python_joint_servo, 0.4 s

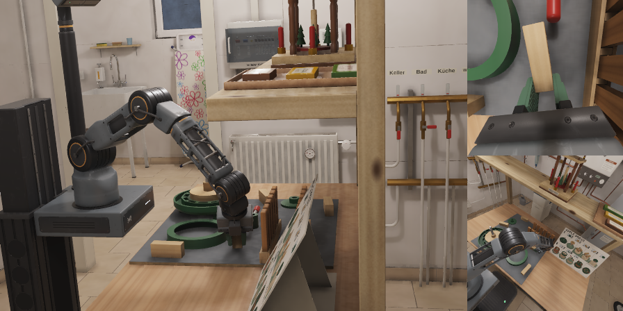R joints 26 54 79 23 64 -138, 538 -155 50, -7 42 -90, 99 15 0, 27. Torso joints 585. Base. Camera 875 -1728 657, -20 95 -22, 98 19 -6
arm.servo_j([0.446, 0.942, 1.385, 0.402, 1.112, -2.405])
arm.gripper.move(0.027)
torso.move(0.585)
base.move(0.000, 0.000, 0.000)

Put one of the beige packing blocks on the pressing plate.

arm.servo_j([0.420, 0.756, 1.494, 0.412, 1.164, -2.328])
arm.gripper.move(0.017)
